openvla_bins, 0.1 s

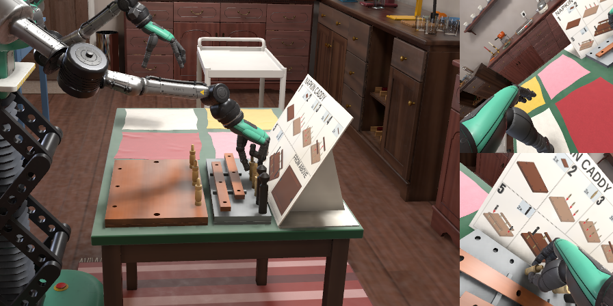R 60 34 1609, -3 94 34, 99 -1 11, 4, tips 15 32 124, 16 58 126, 7 45 63, -10 42 56, -22 41 51. L -211 -281 1958, -2 94 34, -99 2 -12, 96, tips 15 12 123, 21 -106 124, 4 -106 125, -13 -107 122, -28 -104 102. Base. Camera 1406, 3 -94 -34

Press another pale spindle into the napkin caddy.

128 125 127 128 128 128 0 128 128 128 128 128 128 128 128 128 128 128 128 128 128 128 128 128 128 128 128 128 255 128 128 128 128 128 128 128 128 128 128 128 128 128 128 128 128 128 128
